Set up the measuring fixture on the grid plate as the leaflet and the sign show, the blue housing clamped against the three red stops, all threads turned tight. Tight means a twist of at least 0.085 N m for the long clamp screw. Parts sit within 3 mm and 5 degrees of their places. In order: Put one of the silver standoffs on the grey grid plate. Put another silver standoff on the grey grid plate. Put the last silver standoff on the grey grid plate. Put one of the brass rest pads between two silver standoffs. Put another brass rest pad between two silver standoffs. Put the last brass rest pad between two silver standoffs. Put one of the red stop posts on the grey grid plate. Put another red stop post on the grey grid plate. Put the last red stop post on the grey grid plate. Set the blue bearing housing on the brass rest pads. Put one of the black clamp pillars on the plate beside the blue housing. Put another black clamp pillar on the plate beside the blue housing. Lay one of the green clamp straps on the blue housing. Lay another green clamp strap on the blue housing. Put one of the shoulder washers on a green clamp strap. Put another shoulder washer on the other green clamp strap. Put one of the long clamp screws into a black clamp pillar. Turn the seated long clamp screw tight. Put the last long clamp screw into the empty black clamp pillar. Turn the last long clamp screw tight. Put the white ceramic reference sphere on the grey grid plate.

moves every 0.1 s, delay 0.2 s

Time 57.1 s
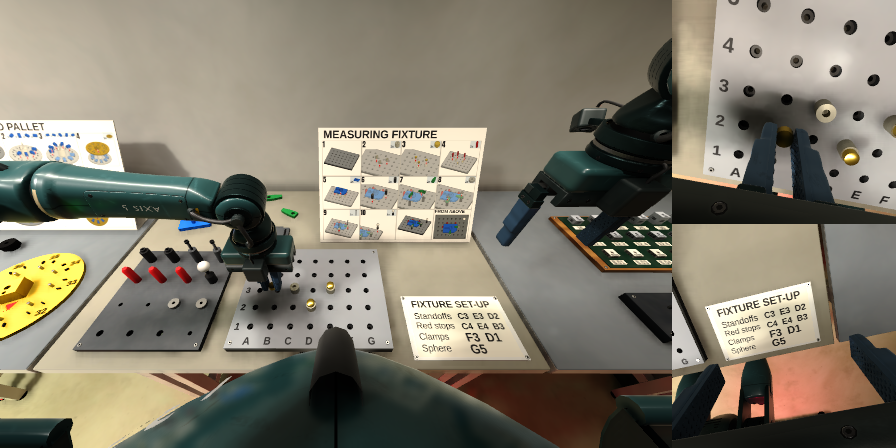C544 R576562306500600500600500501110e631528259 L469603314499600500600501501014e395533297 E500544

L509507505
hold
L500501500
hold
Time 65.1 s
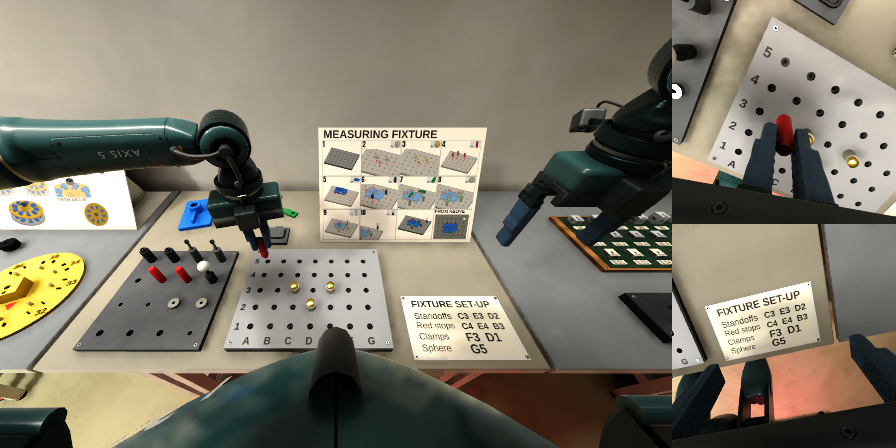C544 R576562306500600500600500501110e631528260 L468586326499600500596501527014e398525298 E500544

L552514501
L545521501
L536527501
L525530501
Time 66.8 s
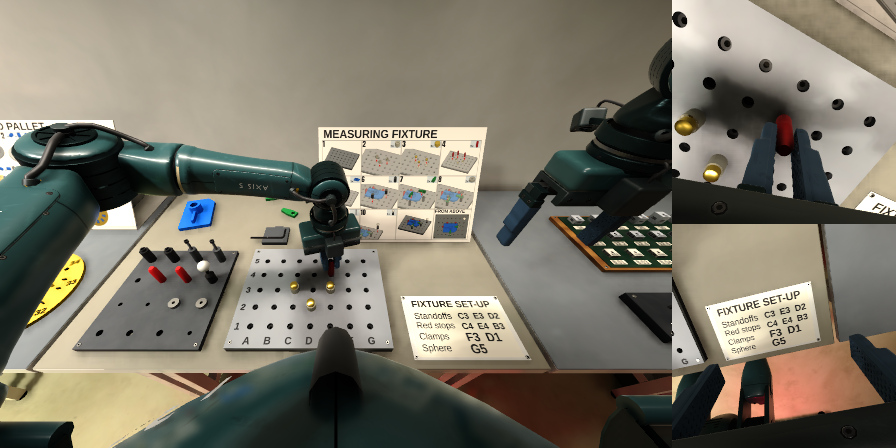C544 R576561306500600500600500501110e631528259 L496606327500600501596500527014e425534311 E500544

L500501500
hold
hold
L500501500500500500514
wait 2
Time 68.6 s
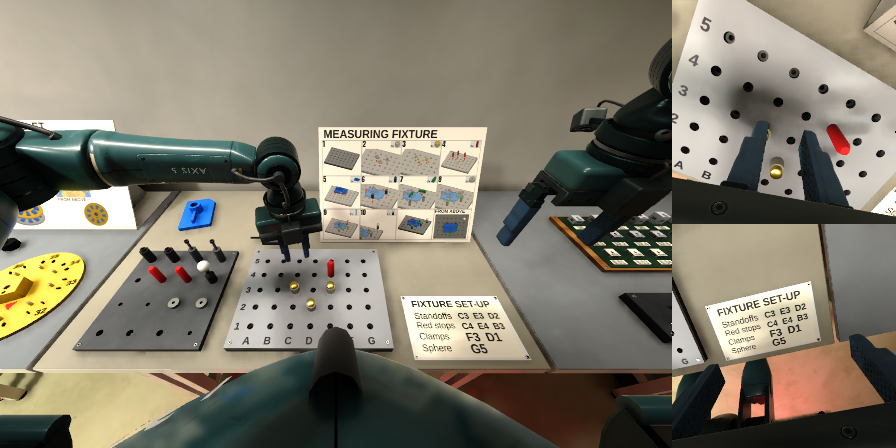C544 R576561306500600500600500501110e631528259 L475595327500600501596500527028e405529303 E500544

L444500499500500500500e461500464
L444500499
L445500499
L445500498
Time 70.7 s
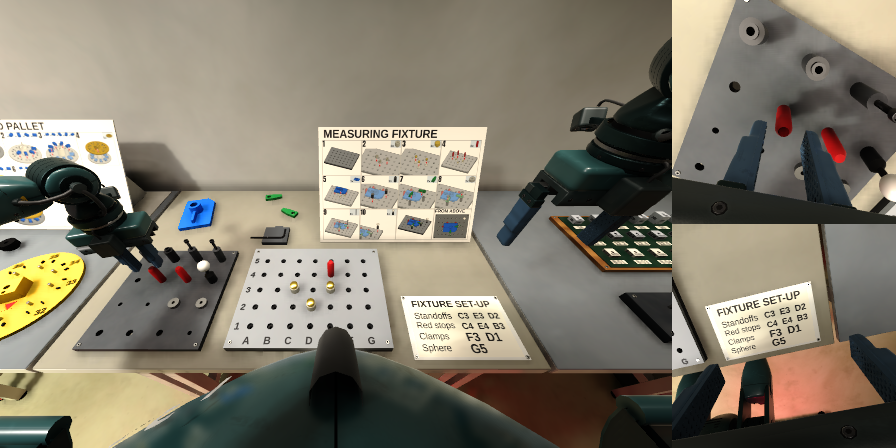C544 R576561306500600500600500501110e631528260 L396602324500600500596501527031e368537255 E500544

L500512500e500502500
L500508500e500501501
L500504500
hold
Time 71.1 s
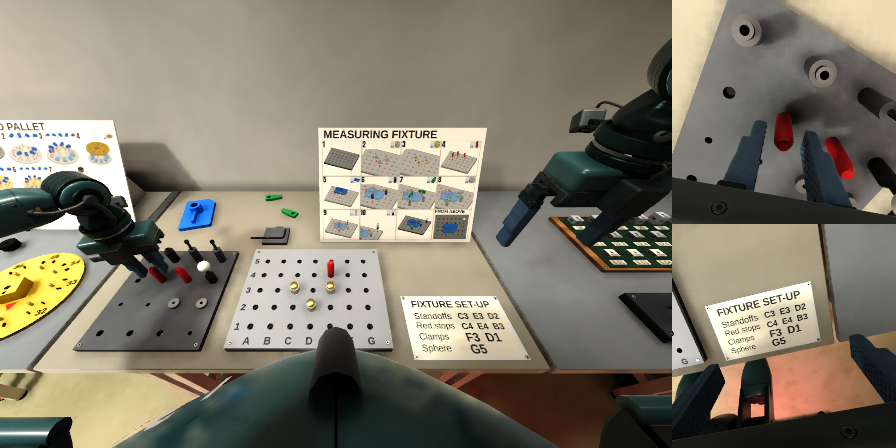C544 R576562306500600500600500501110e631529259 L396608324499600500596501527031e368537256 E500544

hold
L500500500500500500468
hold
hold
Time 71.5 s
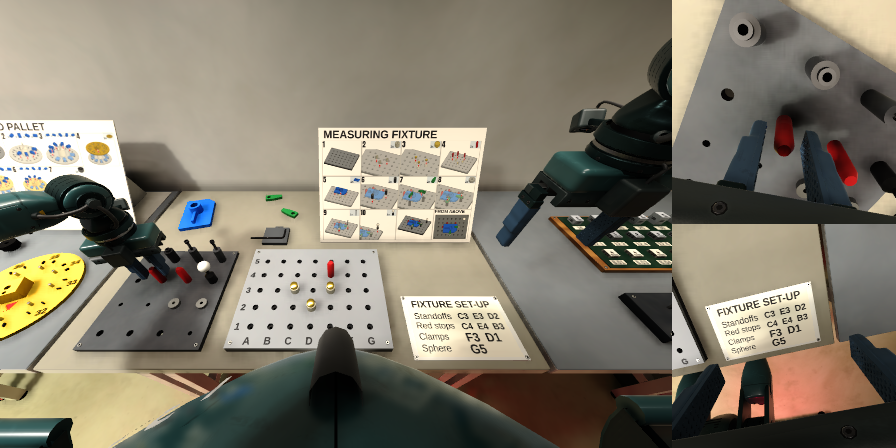C544 R576562306500600500600500501110e631529259 L396609324499600500596501527031e368538256 E500544

hold
hold
hold
L501494500
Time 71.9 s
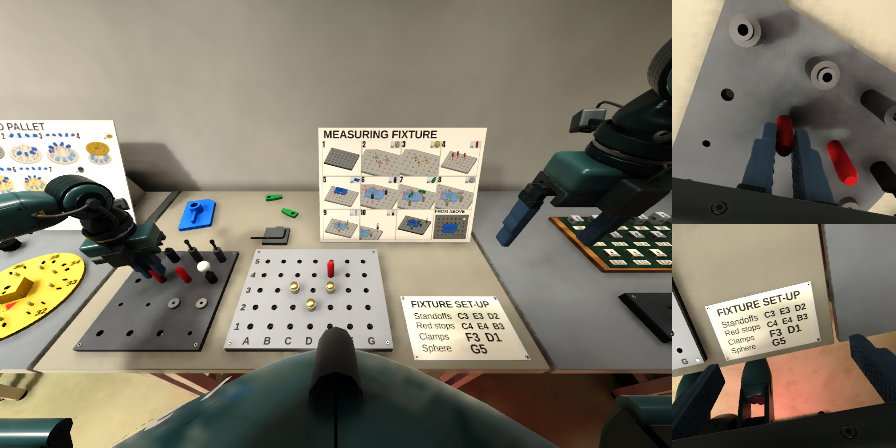C544 R576562306500600500600500501110e631529259 L396609324499600500596501527014e368538256 E500544

L501485500
L505473500
L513462500
L526460501
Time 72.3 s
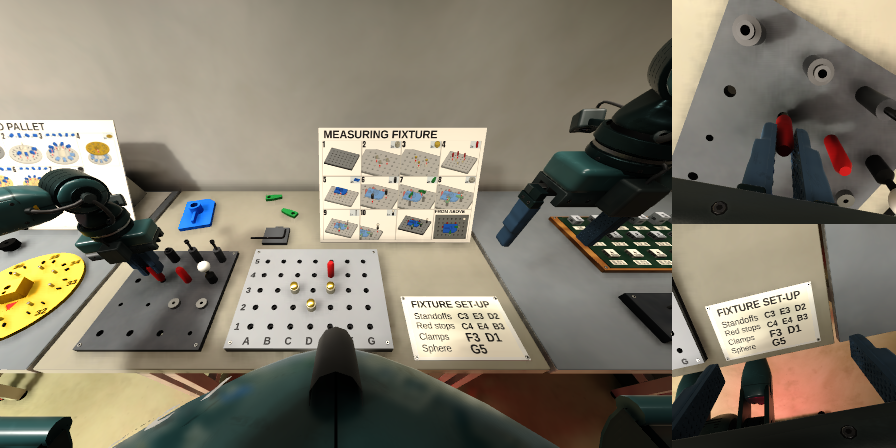C544 R576562306500600500600500501110e631529259 L396605324499600500596501527014e368537256 E500544

L539466501
L548475501e510487526
L553484501
L555490502
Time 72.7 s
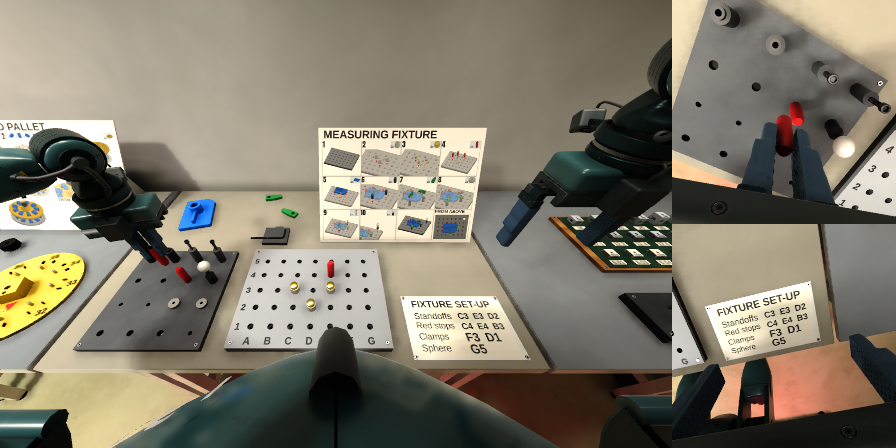C544 R576562306500600500600500501110e631529259 L409590324499600500596501527014e369534259 E500544

L556496502
L556499502
L556500502e526490537
L556501502e530490537
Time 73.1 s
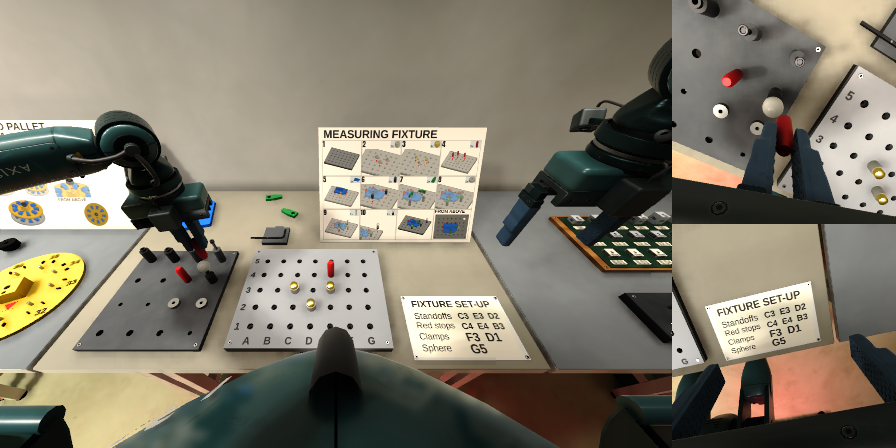C544 R576562306500600500600500501110e631528260 L435586325499600500596501527014e378529277 E500544

L556504502e534493537
L554509501e536498535
L552514502e537500532
L545520502e534506527
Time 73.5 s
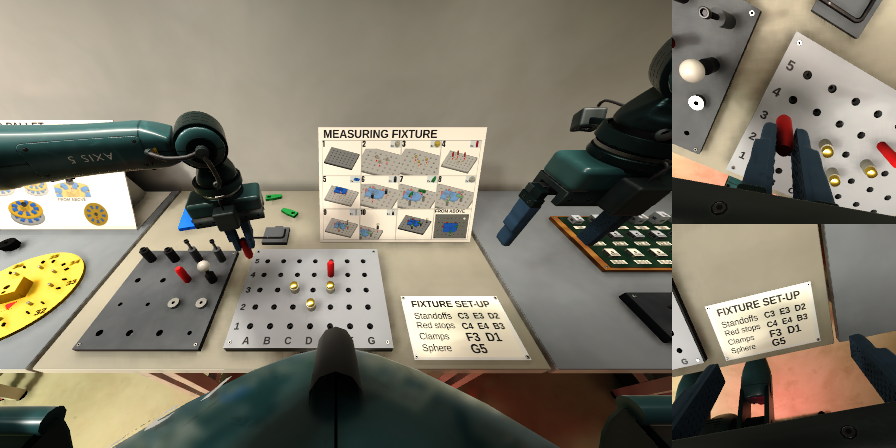C544 R576561306500600500600500501110e631528260 L456587326499600500596501527014e388526289 E500544

L537528501
L526531501
L513528501
L505519501
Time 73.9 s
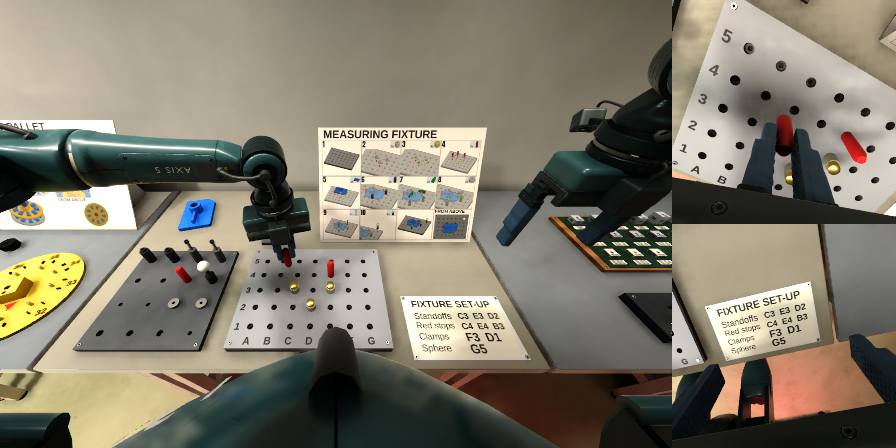C544 R576562306500600500600500501110e631528259 L474597327499600500596501527014e403528302 E500544

L501509500
hold
hold
hold
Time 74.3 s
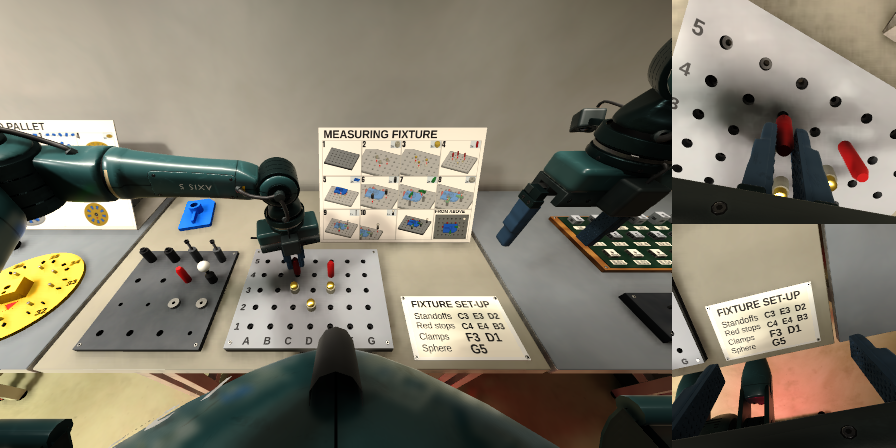C544 R576562306500600500600500501110e631528259 L476604327500600500596500527014e407533304 E500544

L499502500
L499504500
L499505500
L500505500
L500506500
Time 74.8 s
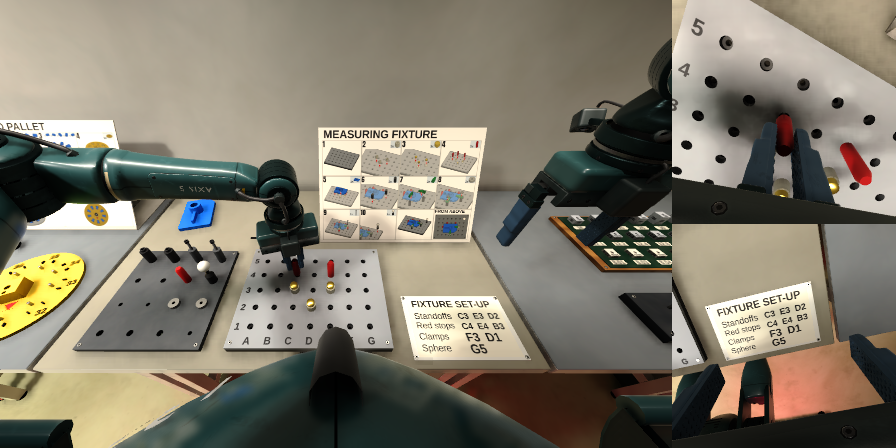C544 R576562306500600500600500501110e631529259 L476605327500600500596500527014e407533304 E500544

L500505500
L500503500
hold
hold
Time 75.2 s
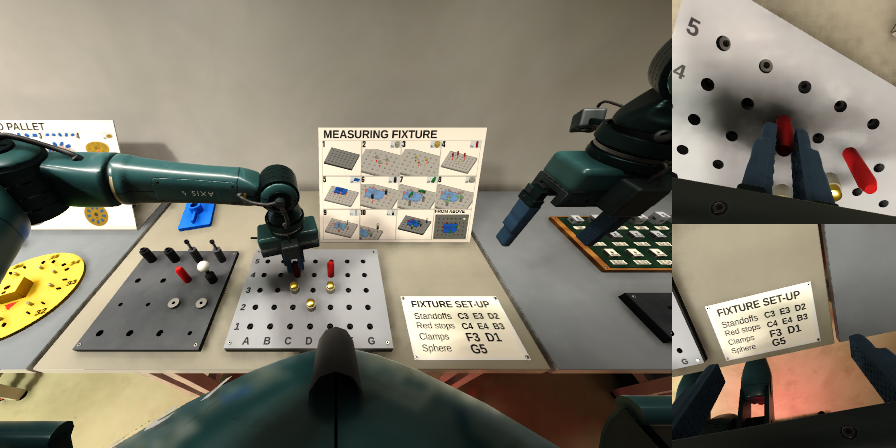C544 R576562306500600500600500501110e631529259 L476607327500600500596500527014e407534304 E500544

L500501500500500500514
hold
hold
hold
L500495500
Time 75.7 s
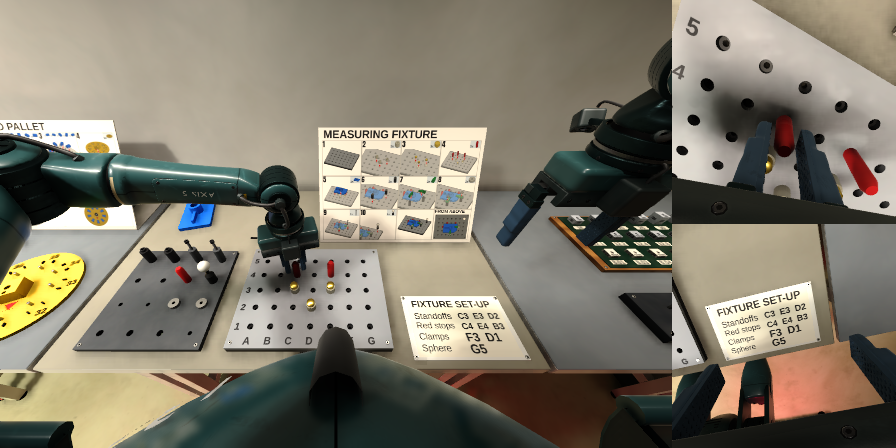C544 R576562306500600500600500501110e631528259 L476607327499600500596500527028e407535304 E500544

L500486500
L497478500500501500500
L491475500500502500500
L478477499500504500500
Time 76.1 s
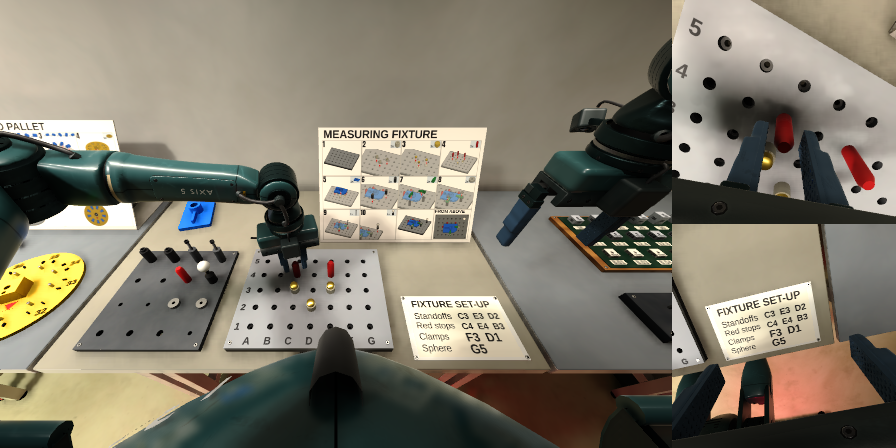C544 R576562306500600500600500501110e631528259 L476604327500600501596500527028e406532304 E500544

L461482498500505500500
L448489497500506500500e459494469
L443495498500507500500
L443499498500507500503
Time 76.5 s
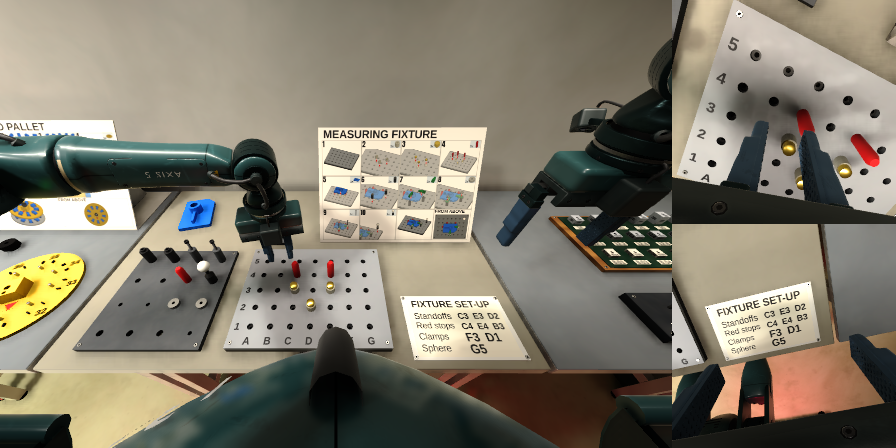C544 R576562306500600500600500501110e631529259 L467595327500600501598500522028e398529298 E500544

L442500498500507501500
L443500498499507501500
L442501498499507501500
L444504498500506500500
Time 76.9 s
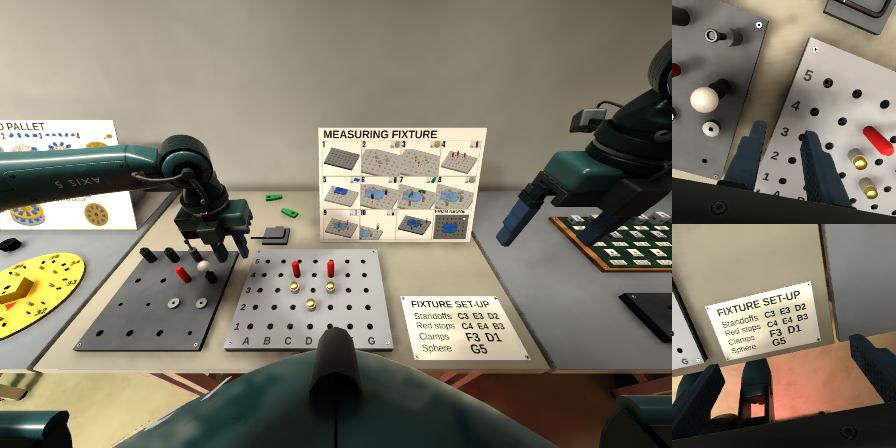C544 R576562306500600500600500501110e631529259 L443594325500600501599500512031e381530282 E500544

L446508498500506500500
L457513498500504501500
L472517499
L486515500
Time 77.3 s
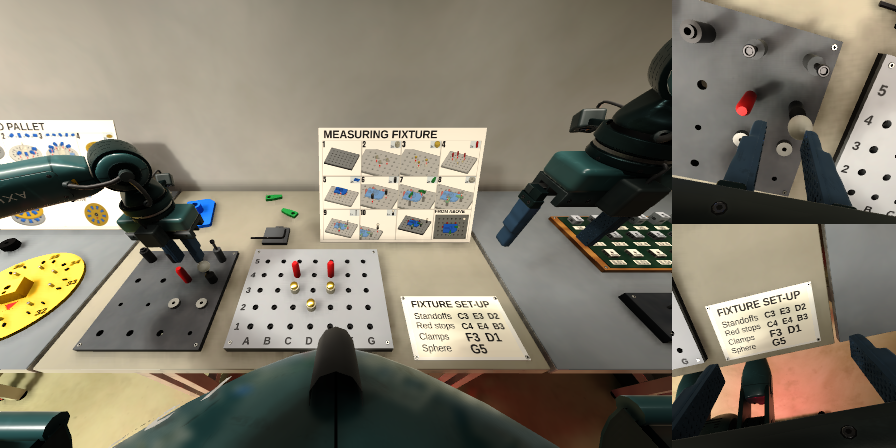C544 R576562306500600500600500501110e631529259 L419596324500600500600500502031e372534266 E500544

L495508500
hold
hold
hold
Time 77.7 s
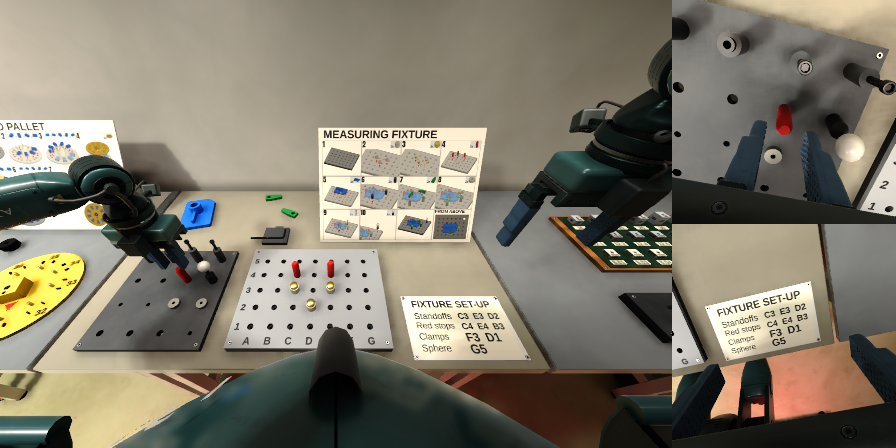C544 R576562306500600500600500501110e631529259 L411601324499600500600501501031e370536262 E500544

L500505500e501497501
L500511500
L500513501
L500513500
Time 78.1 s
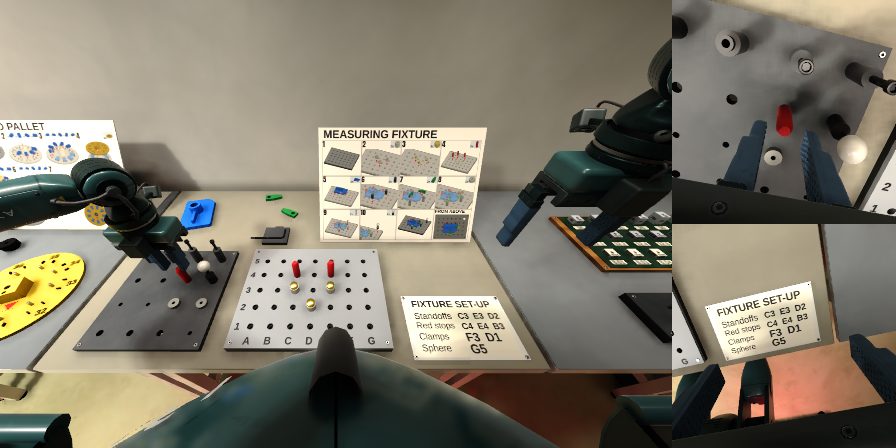C544 R576562306500600500600500501110e631528259 L411603324499600500600501501031e370535262 E500544

L500512500
L500510500
L500506500
L500502500
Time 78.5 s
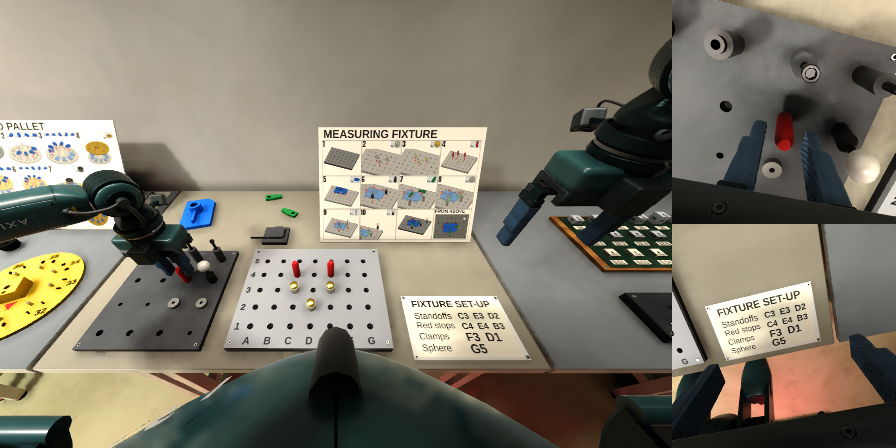C544 R576561306500600500600500501110e631528259 L411608324499600500600501501031e370536263 E500544

hold
L500500500500500500468
hold
hold
hold
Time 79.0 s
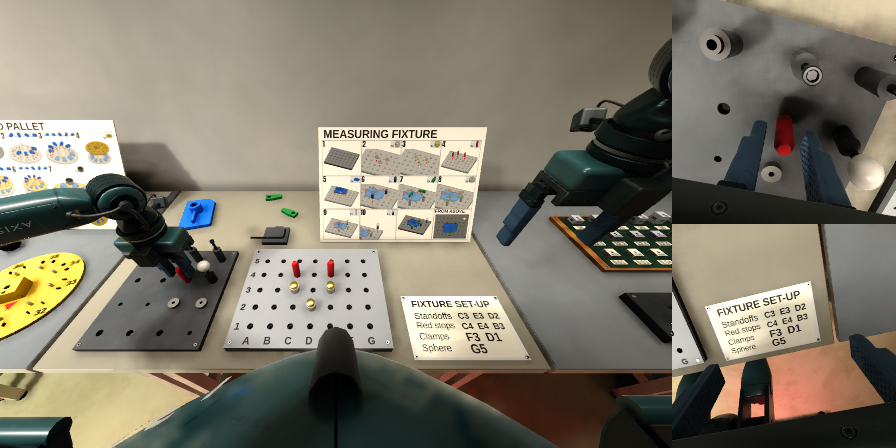C544 R576561306500600500600500501110e631528259 L411609324499600500600501501026e370537263 E500544

hold
hold
L500498500
L500491500
L501481500
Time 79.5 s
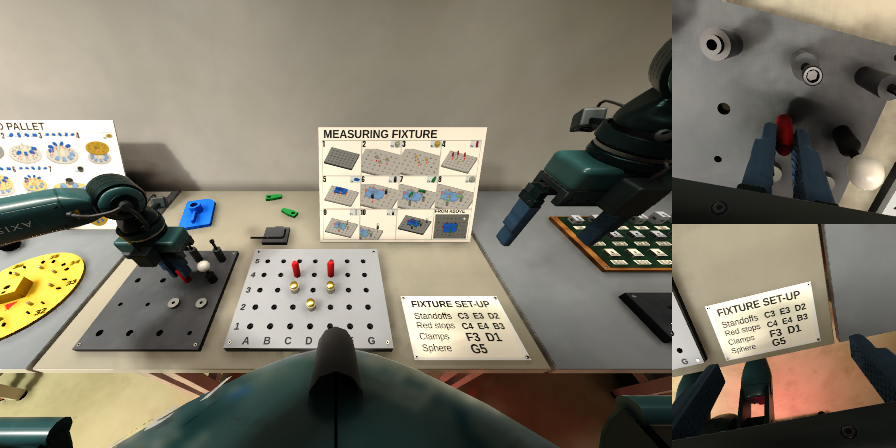C544 R576561306500600500600500501110e631528259 L411609324499600500600501501014e370537263 E500544

L504469500
L509460499
L520458497
L531463496
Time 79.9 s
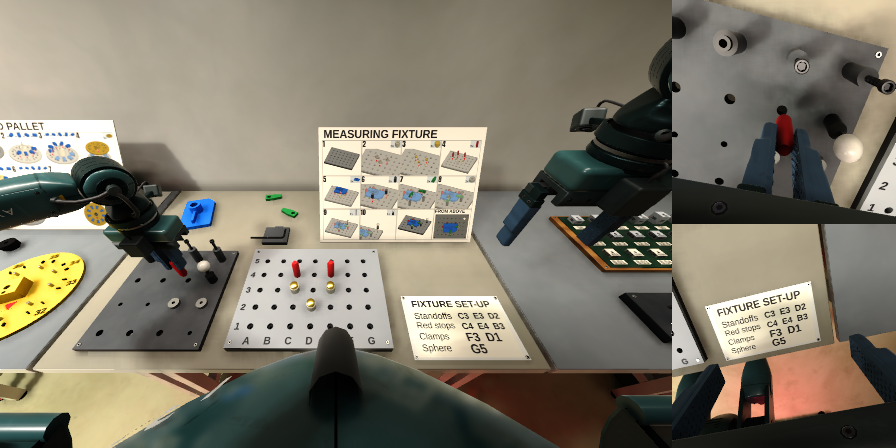C544 R576561306500600500600500501110e631528259 L412599324499600500600501501014e370535262 E500544

L542475494e510486521
L548486493e514487527
L551494493e517488530
L552499493
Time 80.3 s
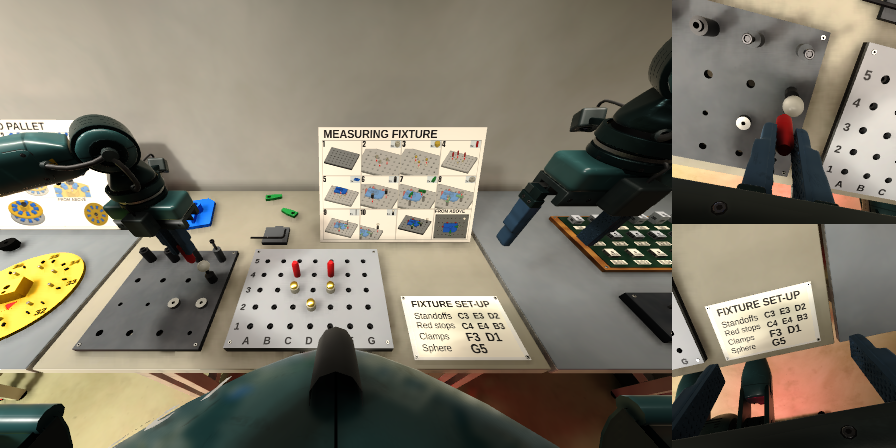C544 R576561306500600500600500501110e631528260 L426586322499600500600501501014e373530268 E500544

L552502493
L551505493
L548512494
L542520494
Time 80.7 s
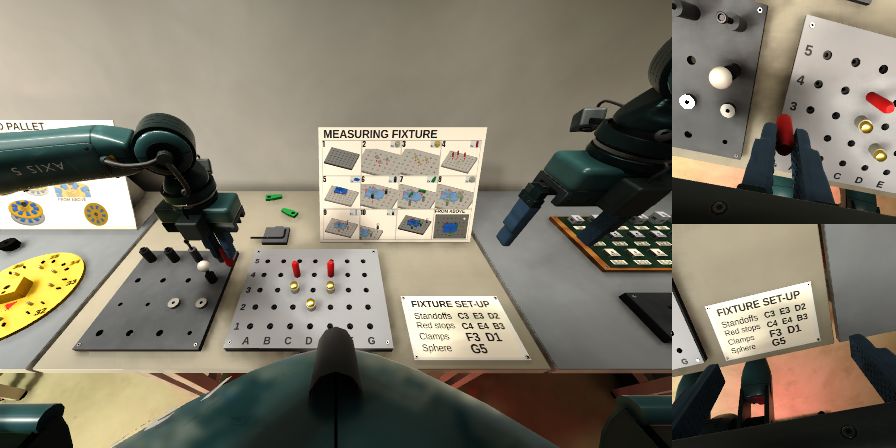C544 R576561306500600500600500501110e631528260 L448585319499600500600501501014e381526282 E500544

L532529496e523507523
L521535498e518511517
L510532499
L504524499
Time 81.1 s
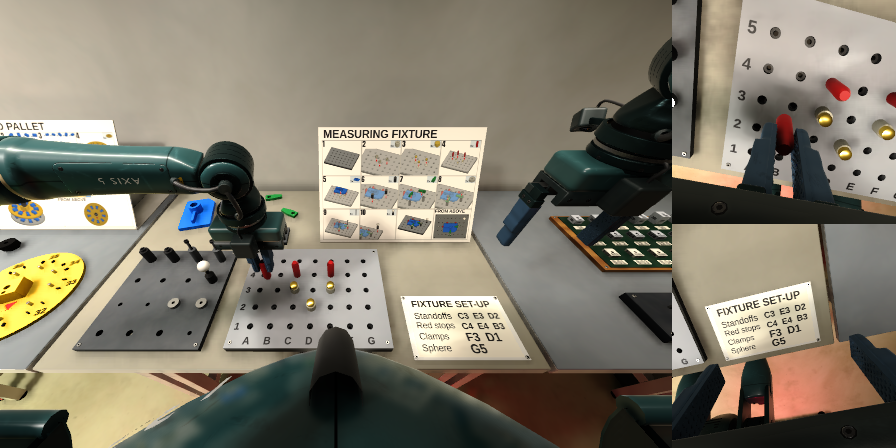C544 R576561306500600500600500501110e631528259 L464595317499600500600501501014e393527294 E500544

L501513500
hold
hold
hold
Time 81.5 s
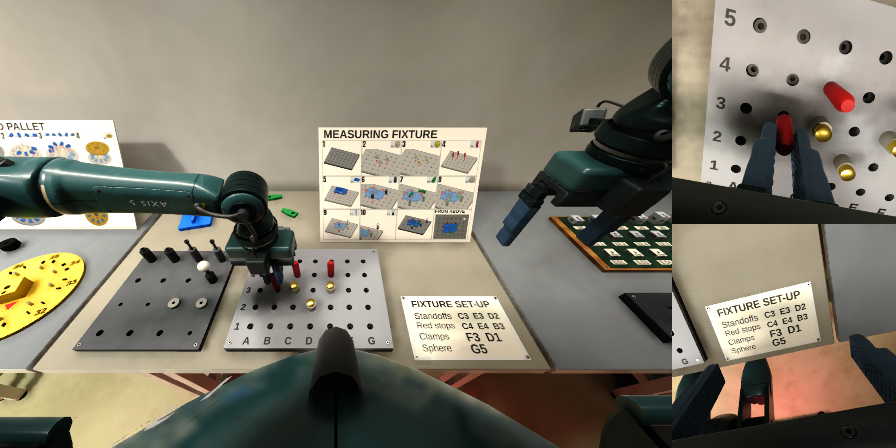C544 R576562306500600500600500501110e631528259 L466604317499600500600501501014e396532297 E500544

hold
L499501500
L499503500
L499506499
L499506500
L500506500
L500506500
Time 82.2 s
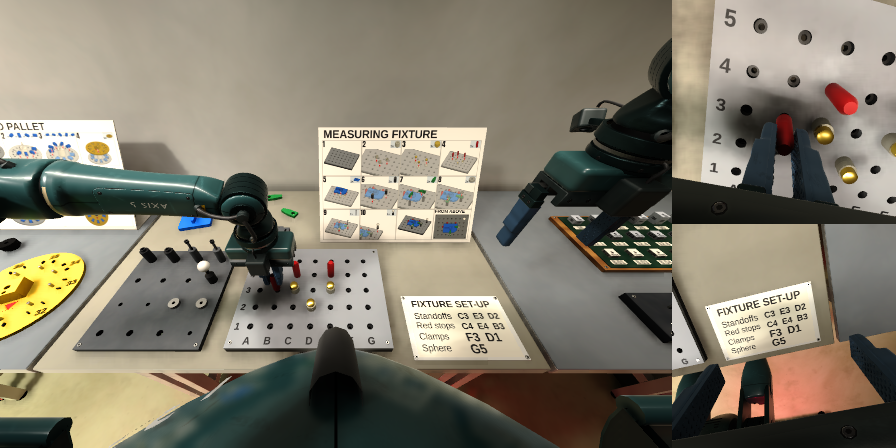C544 R576562306500600500600500501110e631528259 L466606317499600500600501501014e396533297 E500544

hold
hold
hold
L500500500500500500514
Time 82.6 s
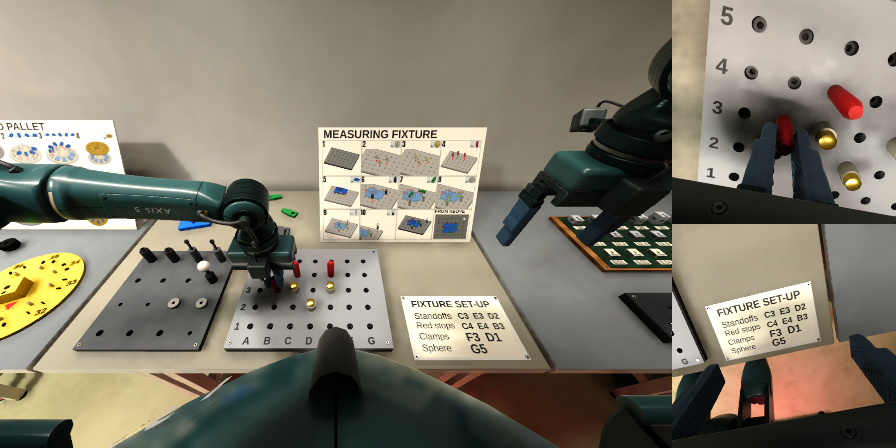C544 R576562306500600500600500501110e631528259 L466607317499600501600501501014e396534298 E500544

hold
hold
hold
L500496500
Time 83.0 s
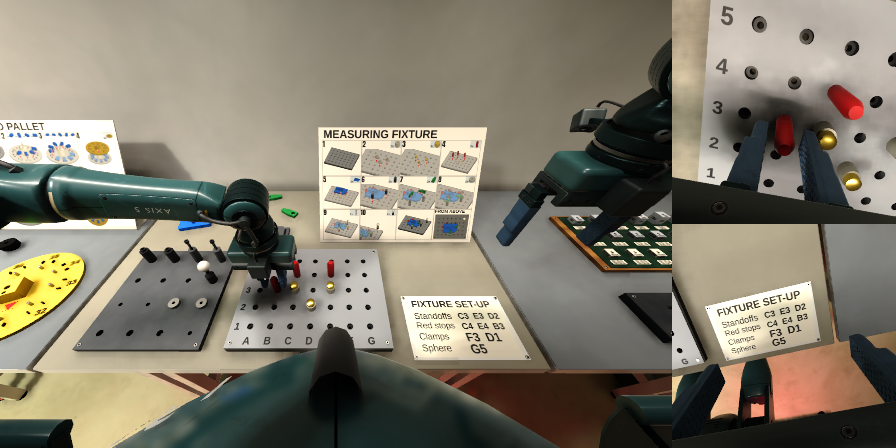C544 R576562306500600500600500501110e631528259 L466607317499600501600501501028e396534298 E500544

L500488500
L498480502501499500500
L495475504502498500500
L486475513504495500500
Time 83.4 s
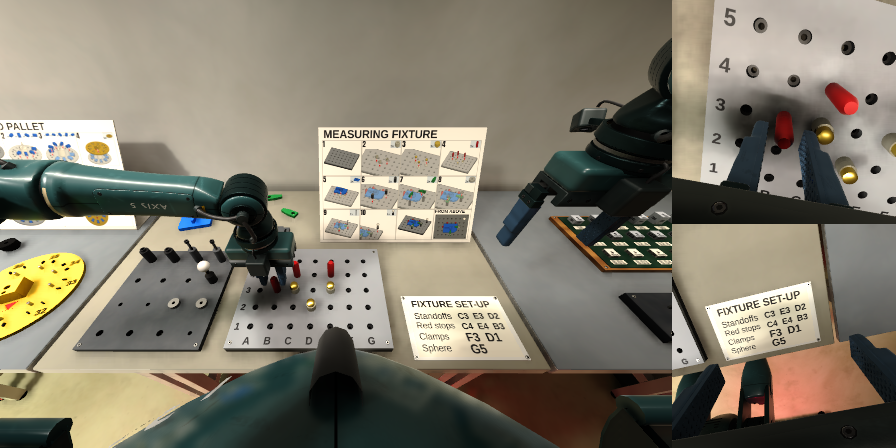C544 R576562306500600500600500501110e631528259 L466604317500600501600500501028e396533297 E500544

L474479525506492500500
L464484535507490501500
L460489539507489501500e482496482
L459495539507489501527e485497484
